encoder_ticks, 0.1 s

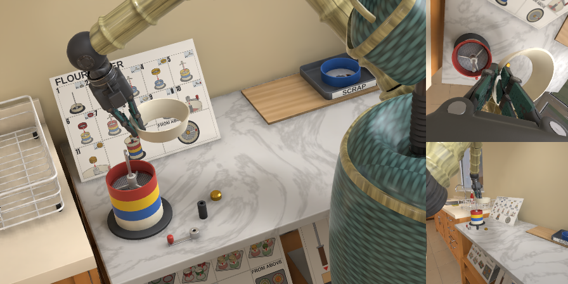R joints 138 2 28 86 -31 -74 70, 771 -65 273, -16 -25 -95, -53 -80 30, 10. Torso joints 628. Camera -258 927 1208, 51 -63 -58, -82 -56 -11
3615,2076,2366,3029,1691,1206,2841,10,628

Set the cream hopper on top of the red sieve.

3583,2032,2385,2952,1709,1171,2845,0,628
